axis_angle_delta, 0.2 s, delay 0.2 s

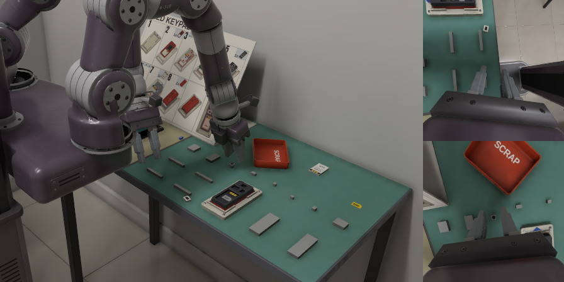R 462 -213 42, 33 -1 -94, 0 -100 0, 33. L 259 -95 66, -14 -49 -86, -97 26 0, 33. Base. Camera -434 -908 715, 66 57 -49, 68 -74 4

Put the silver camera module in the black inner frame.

right position: -0.1 0.2 -0.8; rotation: 0.33 -0.55 0.76 0.4; gripper: 2.0
left position: 0.0 0.0 0.0
base: 0.0 0.0 0.0
